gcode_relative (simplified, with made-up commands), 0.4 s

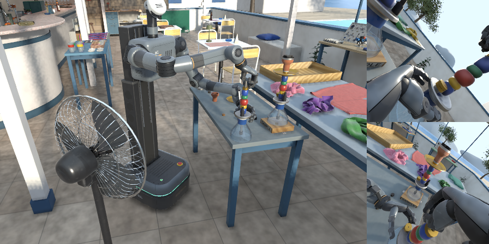R 657 71 1019, -6 5 -100, 73 68 -1, 0, tips 18 43 120, 25 59 124, 6 57 122, -13 40 65. L 648 81 839, 7 -99 -9, -99 -8 12, 75, tips 17 -1 124, 28 -92 124, 6 -93 125, -17 -92 121. Base. Camera 1142 -1258 1492, -51 73 -45, 83 56 -1

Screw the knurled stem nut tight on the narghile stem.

T1 G91 G1 X-0.3 Y-1.7 Z-0.1 A-0.2 B-0.1 C-31.3 S16.7
T2 G91 G1 X0.0 Y0.0 Z0.0 A0.0 B0.0 C0.0 S75.3
T2 M100 (index) -0.2 -1.0 0.9
